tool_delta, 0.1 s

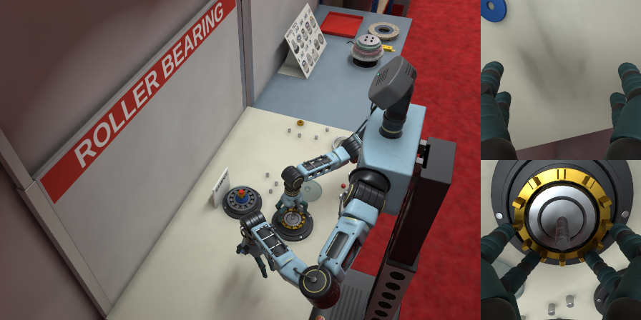R 134 1443 1065, 0 100 0, -94 0 -35, 93, tips 18 -53 131, 19 56 131, -19 35 132, -19 -32 132. L -18 1325 778, 0 100 0, 69 0 -72, 112, tips 19 66 131, 19 -66 131, -19 -66 131, -19 66 131. Base. Camera 1499, -4 72 69, 100 5 0

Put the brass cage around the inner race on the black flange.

R500500512500500500485t500520501i500470501m500490499r500507499 L500500500500500500500t500500500r500500500 B500500500
